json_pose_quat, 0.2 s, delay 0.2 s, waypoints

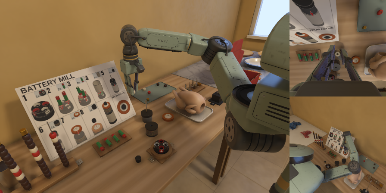R 713 34 159, 5 -1 -100, -9 -100 0, 18. Base. Camera 153 421 510, 67 -55 -50, -65 -75 -5
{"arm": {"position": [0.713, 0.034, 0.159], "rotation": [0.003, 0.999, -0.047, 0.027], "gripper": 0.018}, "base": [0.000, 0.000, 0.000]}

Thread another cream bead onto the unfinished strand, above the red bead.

{"arm": {"position": [0.687, 0.128, 0.187], "rotation": [0.001, 0.999, -0.044, 0.027], "gripper": 0.015}}
